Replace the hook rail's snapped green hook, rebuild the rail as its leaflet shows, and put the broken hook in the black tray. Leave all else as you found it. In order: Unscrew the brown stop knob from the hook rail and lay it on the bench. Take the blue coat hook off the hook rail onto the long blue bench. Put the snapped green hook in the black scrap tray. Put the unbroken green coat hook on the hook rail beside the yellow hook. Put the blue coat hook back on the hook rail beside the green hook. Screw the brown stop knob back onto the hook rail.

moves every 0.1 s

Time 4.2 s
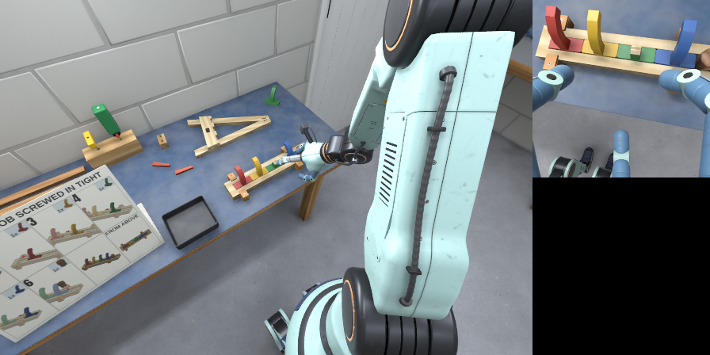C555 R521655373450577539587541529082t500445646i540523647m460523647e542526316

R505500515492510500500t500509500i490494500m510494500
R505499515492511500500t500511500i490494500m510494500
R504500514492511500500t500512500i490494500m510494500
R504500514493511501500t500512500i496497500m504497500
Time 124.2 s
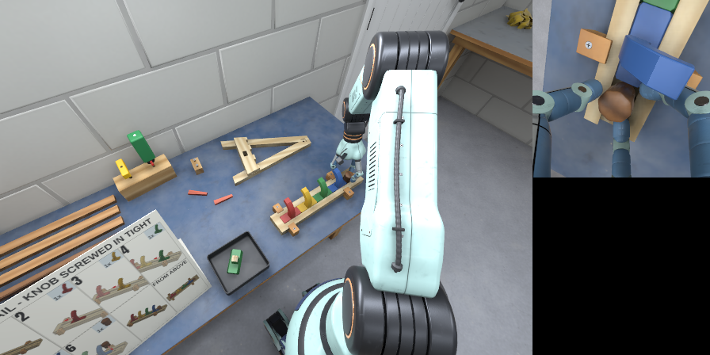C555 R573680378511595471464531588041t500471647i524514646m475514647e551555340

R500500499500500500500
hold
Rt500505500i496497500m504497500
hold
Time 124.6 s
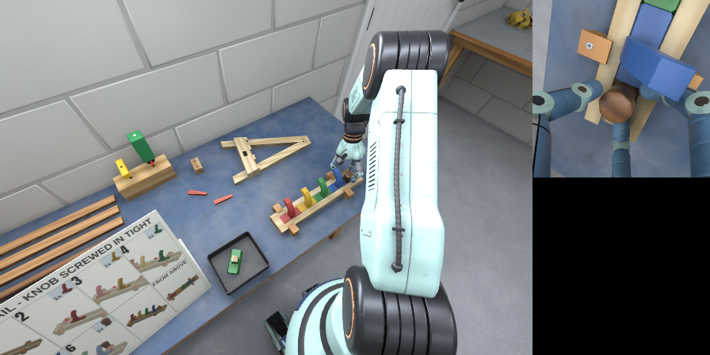C555 R573680378511595471464531588040t500472647i524514646m476514647e551555340

R500501500500499500500t500505500m504497500
R500501500500498500500t500500499i496498500m504498500
Ri496498500m501500500
Rt500504499i498499499m503498499
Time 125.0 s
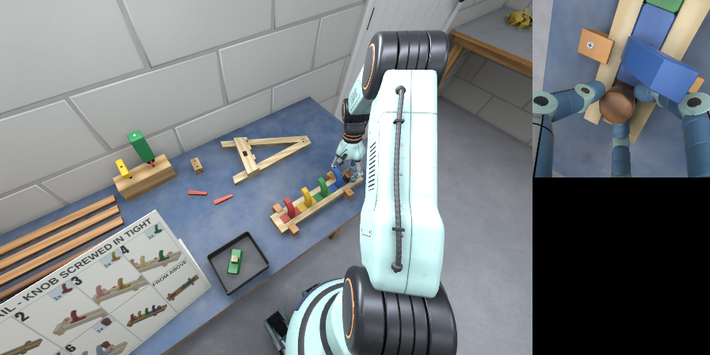C555 R573681378512595471462531587032t500474647i519511647m479512647e551555340

R500500500500504500500t500509498i494496497m508495497
R500500501499522500500t500512497i491495495m511494495
R501500501498542500500
R502500501498552500500t500511496m512492494
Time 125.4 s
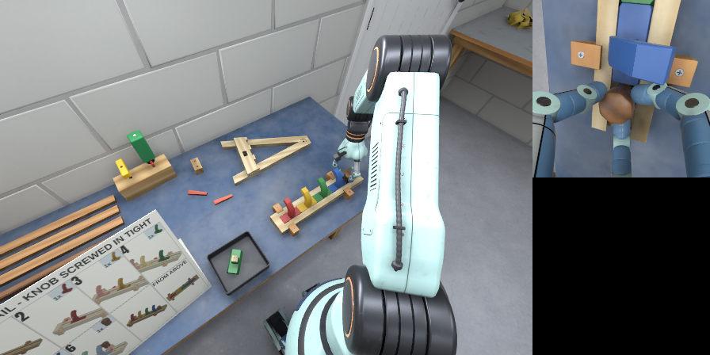C555 R573681378502595468493532594028t500476647i516510645m480513647e554557341

R502500500498555501500t500511495i491495496m513490493
R502500499498557502500t500513495i490494495m515489492
R502500499498558501500i490493495m516488492
R501500498499558501500
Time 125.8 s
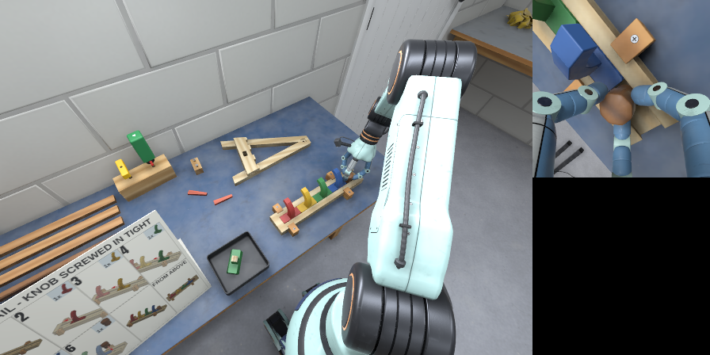C555 R574681378475594475567535566028t500477647i516510645m480513646e564558339

R500499497500556501500m515488492
R499499497500557500500
R498500497500557499500
R498500497499557499500
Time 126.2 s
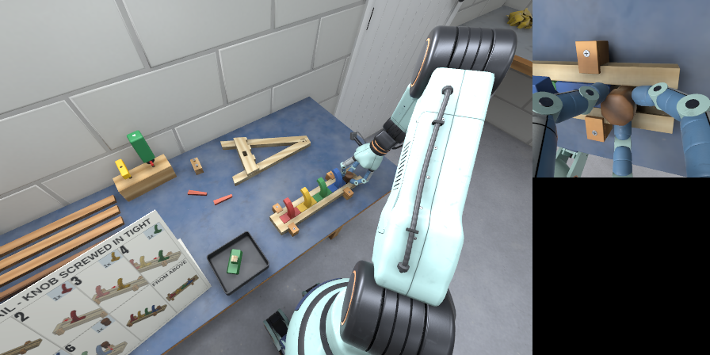C555 R574681378466594503594534492028t500478646i516511645m480514647e568550334

R497499497499557499500
R496500497499554498500
R496500497498546498500
R497500498499527499500m514485492
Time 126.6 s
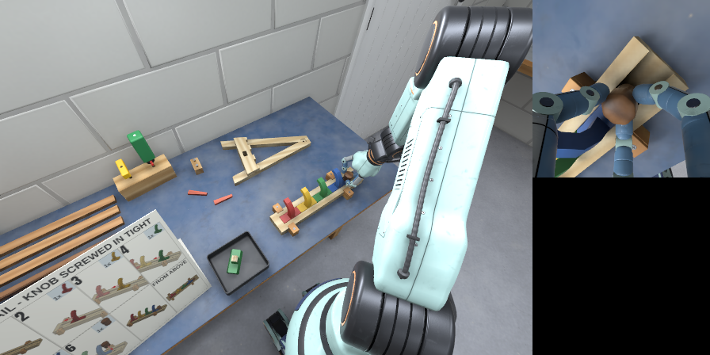C555 R574681378480595524559531426028t500479646i518511645m481515646e564543330

R498500499500509500500
R498500500500501500500t500510495i486494494m513484492
hold
hold
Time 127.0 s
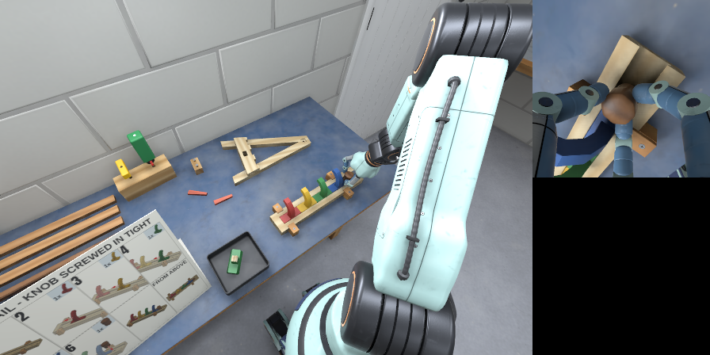C555 R574681377483595526552531421028t500478646i518511645m481514646e563543329

R498499500500498500500t500508497i490495496m511490495
Rt500503499i496498499m503496499
R498499500500497500500t500499500i501500500m499501500
R498499500501493500500t500497500i503501500m497501500
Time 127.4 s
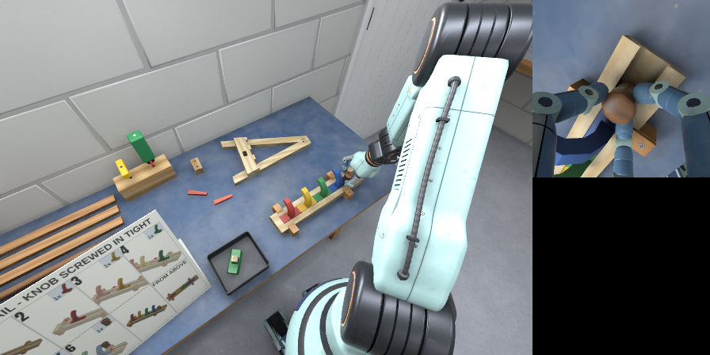C555 R574681377482595525554531421030t500477647i519511646m481515647e563543329

R499499501502478502500t500495500i504502500m496502500
R500498502503462503500
R501498503503451504500m499501500
R501498503502445505500m499500500
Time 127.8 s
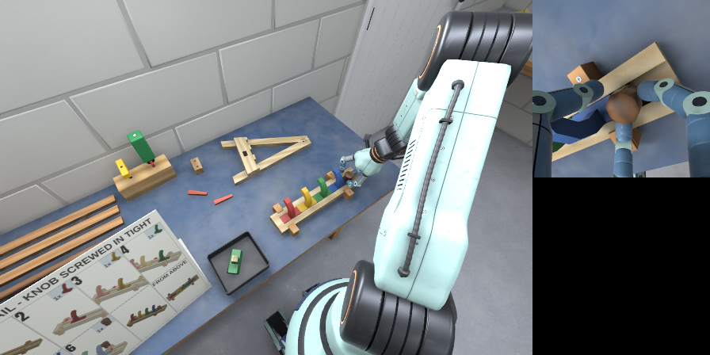C555 R573680378468593516584536459039t500473647i522513646m477517647e567546331

R501498503501443505500t500499500i501500500m499499500
R500499503501443503500
R499500503500443502500m500499499
R498500503500443500500
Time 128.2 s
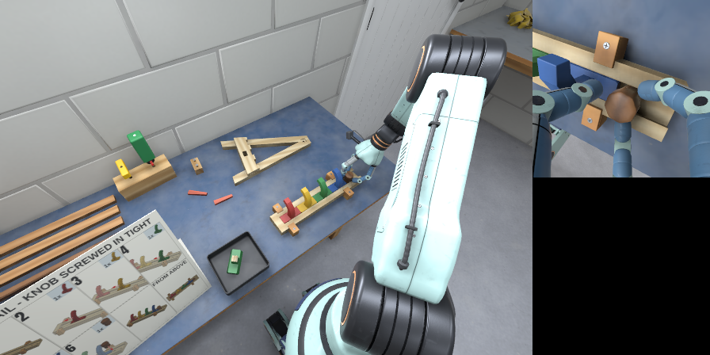C555 R574679378463591484583541538040t500472647i523513646m476516647e568556337

R497501502501444499500
R496501501502443498500
R496502501504443498500i501501500
R497503501505444498500m499499501
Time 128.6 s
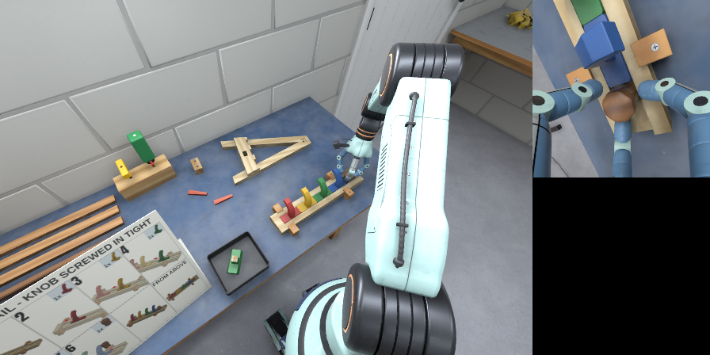C555 R574680378489593465525537589040t500472647i523513646m476516646e559560341

R497503499505447499500
R497502499505453500500
R498501499503472500500
R499500500501491500500i501500501
